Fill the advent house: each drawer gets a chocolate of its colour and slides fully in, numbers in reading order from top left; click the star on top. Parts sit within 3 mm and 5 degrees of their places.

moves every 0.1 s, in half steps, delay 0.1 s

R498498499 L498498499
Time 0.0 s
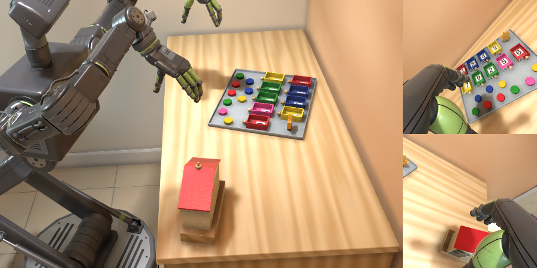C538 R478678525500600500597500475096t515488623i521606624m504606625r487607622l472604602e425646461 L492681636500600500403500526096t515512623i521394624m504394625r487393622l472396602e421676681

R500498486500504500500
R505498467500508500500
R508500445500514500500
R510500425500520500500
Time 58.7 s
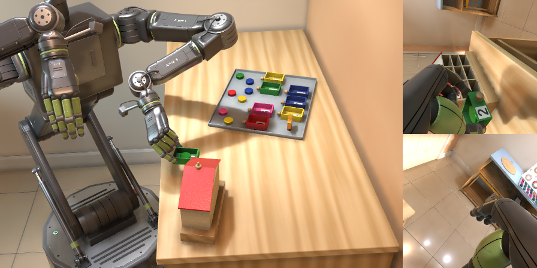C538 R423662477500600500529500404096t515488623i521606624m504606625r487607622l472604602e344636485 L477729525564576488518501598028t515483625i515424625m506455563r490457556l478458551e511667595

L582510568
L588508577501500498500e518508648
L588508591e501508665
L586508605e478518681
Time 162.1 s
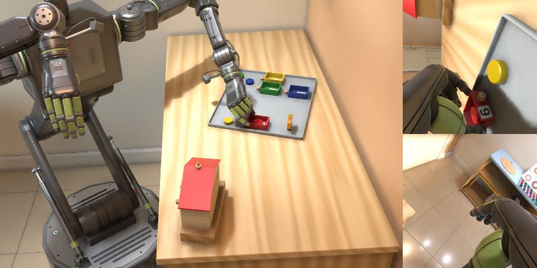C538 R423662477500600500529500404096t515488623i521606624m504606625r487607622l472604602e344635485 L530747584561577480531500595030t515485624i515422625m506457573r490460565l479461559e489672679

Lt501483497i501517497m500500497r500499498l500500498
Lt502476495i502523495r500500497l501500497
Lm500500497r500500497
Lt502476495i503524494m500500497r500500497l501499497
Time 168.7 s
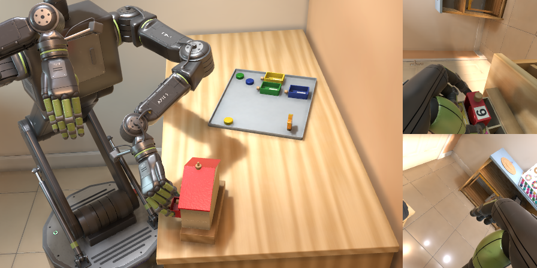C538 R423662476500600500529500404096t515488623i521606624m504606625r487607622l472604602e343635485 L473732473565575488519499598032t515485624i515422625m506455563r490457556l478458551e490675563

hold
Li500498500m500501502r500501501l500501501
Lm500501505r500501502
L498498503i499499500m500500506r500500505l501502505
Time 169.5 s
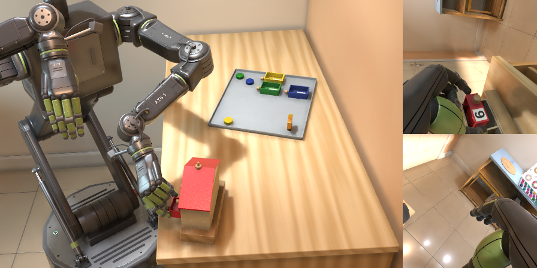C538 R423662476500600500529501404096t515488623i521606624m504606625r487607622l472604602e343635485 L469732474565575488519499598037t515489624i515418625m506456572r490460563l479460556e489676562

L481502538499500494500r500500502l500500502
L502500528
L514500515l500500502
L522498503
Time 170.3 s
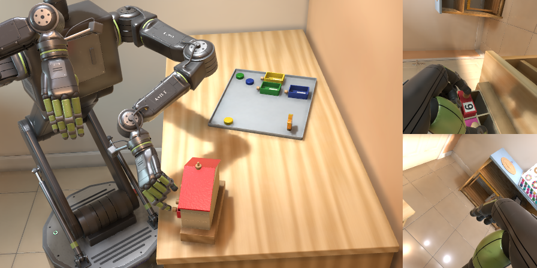C538 R423662476500600500529501404096t515488623i521606624m504606625r487607622l472604602e343635485 L472733480567573488519499598036t515489624i515418625m506456574r490460566l479460559e494676566

hold
L501498503
L489496505
L476496507
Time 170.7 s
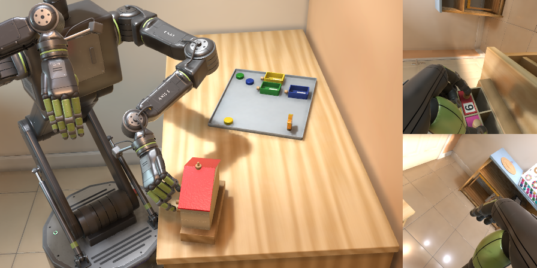C538 R423662476500600500529501404096t515488623i521606624m504606625r487607622l472604602e343635485 L473733480567573488519499598036t515489624i515418625m506456574r490460566l479460559e494675566

L468496507
L473494508
L484494506
hold
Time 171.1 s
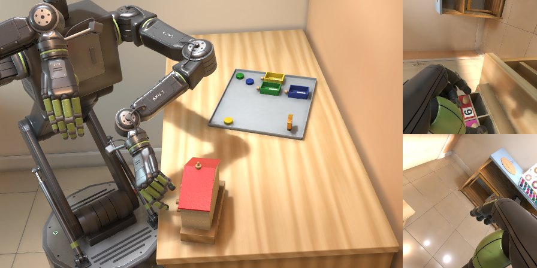C538 R423662476500600500529501404096t515488623i521606624m504606625r487607622l472604602e343635485 L468732481567573488519499598036t515489624i515418625m506456574r490460566l479460559e492676564

L499498502
hold
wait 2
B498498505
B491491519
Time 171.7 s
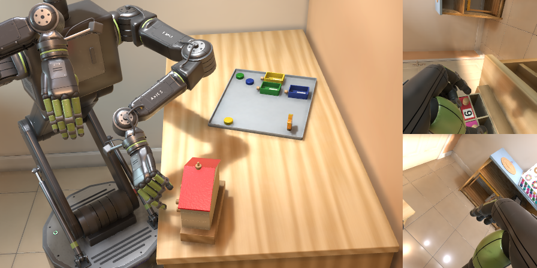C538 R423662476500600500529501404096t515488623i521606624m504606625r487607622l472604602e344635484 L467732481567573488519499598036t515489624i515418625m506456574r490460566l479460559e491676565

B484482537
B480476547
B480476546
B484483534
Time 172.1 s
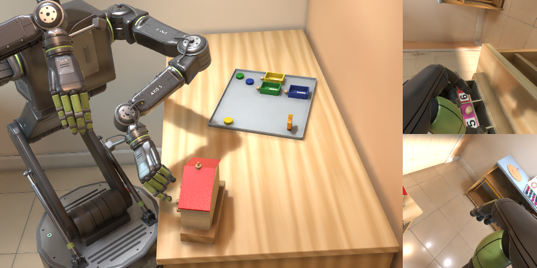C538 R425662483500600500540500408096t515488623i521606624m504606625r487607622l472604602e346635481 L469732492568573495508499600036t515489624i515418625m506456574r490460566l479460559e483676578

L506502499500500500500 B493492516
hold
hold
L502500501
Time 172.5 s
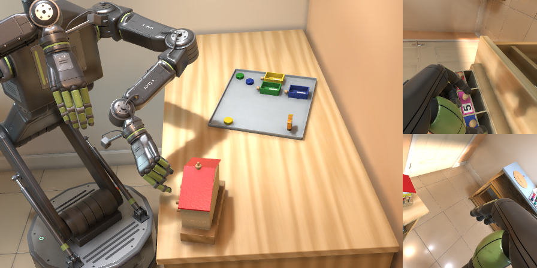C538 R426662484500600500544501410096t515488623i521606624m504606625r487607622l472604602e347635480 L470732496568573498503499600036t515489624i515418625m506456574r490460566l479460559e481676582

hold
hold
hold
hold
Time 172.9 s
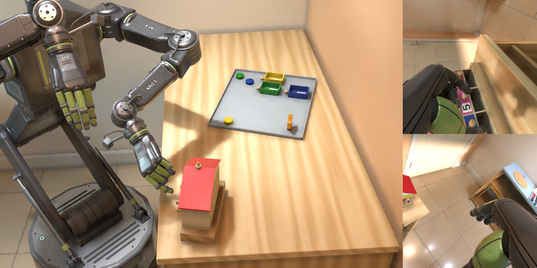C538 R426662484500600500543500410096t515488623i521606624m504606625r487607622l472604602e346635480 L469732496568573498504499600036t515489624i515418625m506456574r490460566l479460559e481676581

hold
hold
L506498523499496504500t500495500i500505500
L512500547498490511500
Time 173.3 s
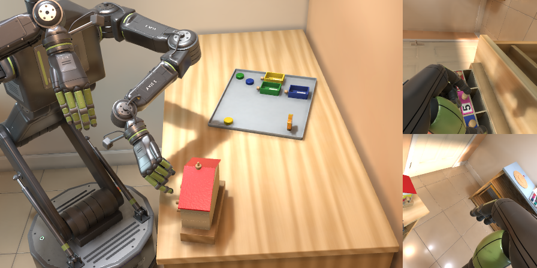C538 R426662484500600500543501410096t515488623i521606624m504606625r487607622l472604602e346635480 L470732496568573498503499600036t515489624i515418625m506456574r490460566l479460559e482676583

L523502576497484515500t500495500i500505500
L532504599496480519500t499500500i500501500e544500581
L540506612496476524500t500494499i501506499m500500499r500500499
L542506616496474527500t500498500i500501500m499500500r499500500
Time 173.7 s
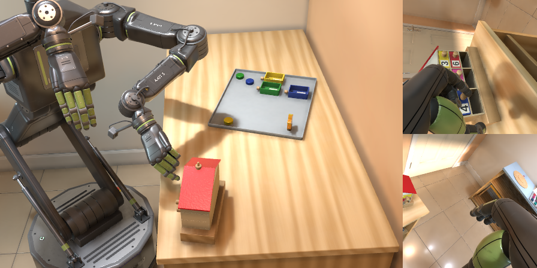C538 R426662484500600500544501410096t515488623i521606624m504606625r487607622l472604602e346635480 L475734514558581504491501600029t515484624i515423625m506456574r490460566l479460559e490677599

L546508616496474527500t500493499i500507499m500500499r500500499
L549508616496474527500t500501501i500499501m500500501r500500501e524498628
L554506617495474525500e513496637
L555506615492476526500e498498644
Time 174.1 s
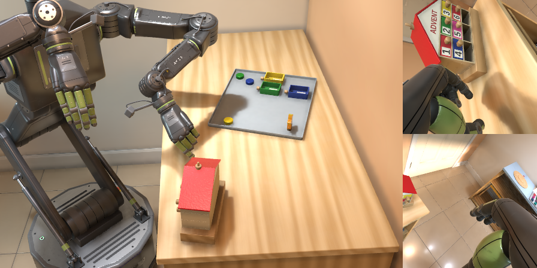C538 R426662484500600500543501410096t515488623i521606624m504606625r487607622l472604602e346635480 L484736539539591511472501596023t515480624i515427625m506457574r490460566l479460559e496677627

L559508613490476525500e484498647
L561508612489474524500e471490642
L565508610487474523500
L566506606488476521500
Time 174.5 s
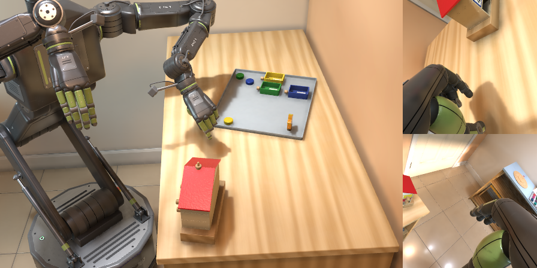C538 R426662485500600500543500410096t515488623i521606624m504606625r487607622l472604602e346635480 L496738563520598508454502589026t515482625i516425626m506456574r490460567l479460559e490676658

L565506603488476521500
L562506593489478519500
L548504572491482516500
L530502548495488511500
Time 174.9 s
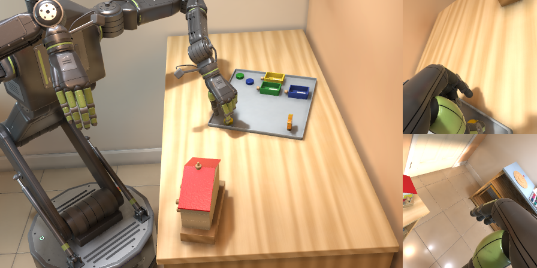C538 R427662485500600500543500410096t515488623i521606624m504606625r487607622l472604602e347635480 L510740583504600502439501579026t515482625i516425626m506456574r490460567l479460559e479674676

L513500523
L503498507
hold
hold
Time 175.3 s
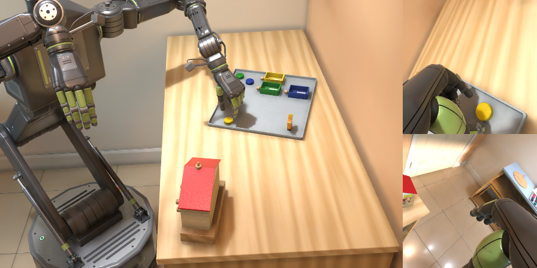C538 R427662485500600500543500410096t515488623i521606624m504606625r487607622l472604602e347635480 L513740588500600500436500577026t515482625i516425626m506456574r490460567l479460559e478674678

hold
hold
L497498498
L493498495
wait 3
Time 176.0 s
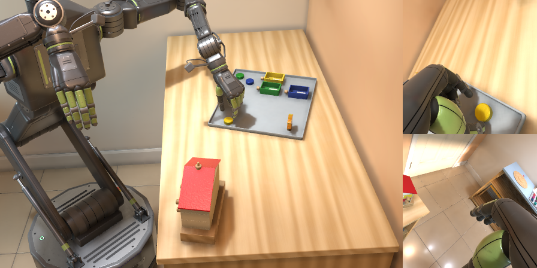C538 R427662485500600500543500410096t515488623i521606624m504606625r487607622l472604602e347635480 L512741587500600500436500577026t515482625i516425626m506456574r490460567l479460559e478674678

L497514501
L497530501t500493500i500506500
L498534499t500489500
L498530499t500494500i500507500
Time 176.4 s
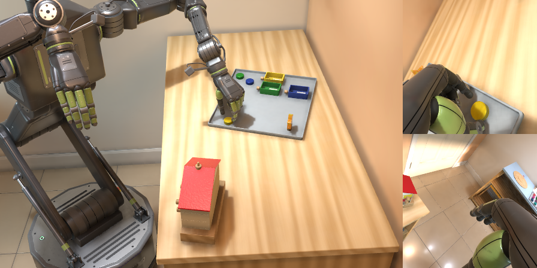C538 R427662485500600500543500410096t515488623i521606624m504606625r487607622l472604602e347635480 L512746587500600500436500577018t515476625i516430626m506456574r490460567l479460559e479675677

L497516501t500495500i500506500
L497504501t500496499i500506499m500500499r500500499
Lt501490497i501510497m500500497r500500497l500500498
Lt501486496i501514496
Lt501487497i501512497m500500497r500500497l501500497
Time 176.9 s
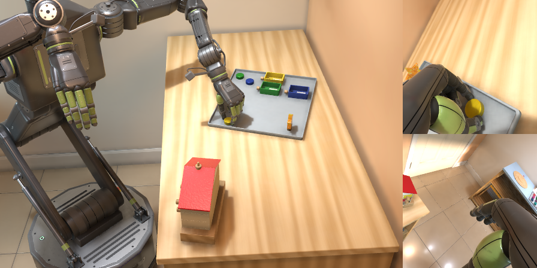C538 R427662485500600500543500410096t515488623i521606624m504606625r487607622l472604602e347635480 L512748587500600500436500577013t515473624i516433626m506456572r490460565l479460558e479675676

Lt501486496i502513496m500500497r500500497
L497494501m500500497r500500497l501499498
L497476501m500500497r500500497l500500498
L501456506i502514496m500500497r500500497l500500498
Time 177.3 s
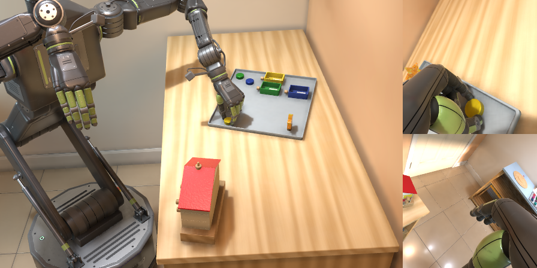C538 R427662485500600500543500410096t515488623i521606624m504606625r487607622l472604602e347635480 L512748587500600500436500577012t515472624i516434625m506456569r490460561l479460555e479675677

L519448532
L539448560m500500497r500499497l500499498
L553460582
L561472595
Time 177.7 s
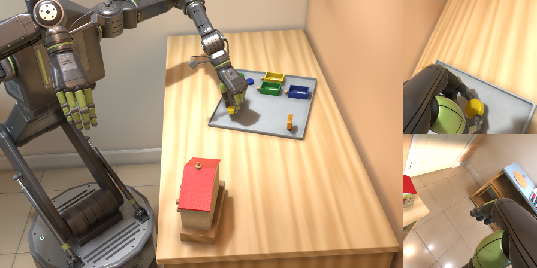C538 R427662485500600500543500410096t515488623i521606624m504606625r487607622l472604602e347635480 L518738596500600500436500577012t515472624i516434625m506456565r490460558l479459553e472672684

L565482600499500502500m500499498r500499499l500499499e466498532
L566490601e474502524
L566496598e484502516
L566500598r499499499e493500507
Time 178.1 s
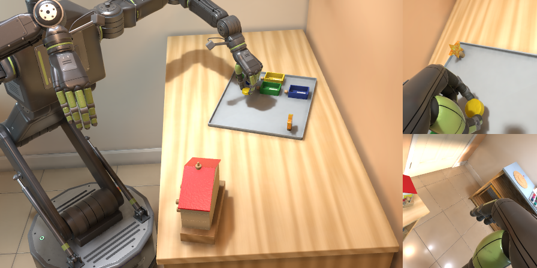C538 R427662485500600500543500410096t515488623i521606624m504606625r487607622l472604602e347635480 L533735618499600500436500577012t515472624i516434625m506455563r490459557l478458551e466672690

L566506598e502502501
L566510598e510504492
L562510593e519504484
L556510584e525504478
